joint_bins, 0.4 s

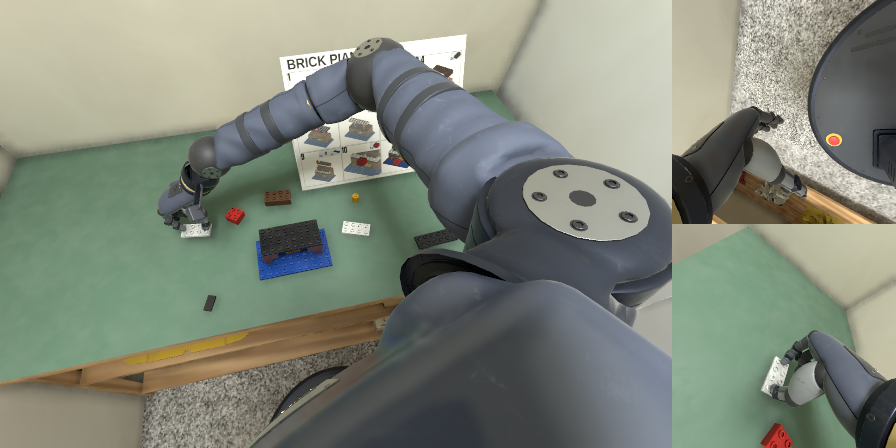R joints 78 30 -108 82 75 -28 11, 587 -66 839, 0 0 -100, 64 76 0, 21, tips 15 21 125, 15 70 126, 6 44 64, -10 41 57, -22 41 52. L joints -25 5 2 60 -1 -50 29, 32 271 460, -72 -21 -66, -53 -44 72, 96, tips 15 12 123, 21 -106 124, 4 -106 125, -13 -107 122, -28 -104 102. Torso joints 738. Base. Head -43 58. Camera 100 -47 1435, 38 -36 -85, -69 -73 0

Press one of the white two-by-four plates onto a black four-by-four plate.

148 161 125 179 129 118 131 17 128 128 128 128 128 128 128 128 129 128 128 128 128 128 128 128 128 128 128 128 128 128 255 128 128 128 128 128 128 128 128 128 128 128 128 128 128 128 128 128 128 128 128 128
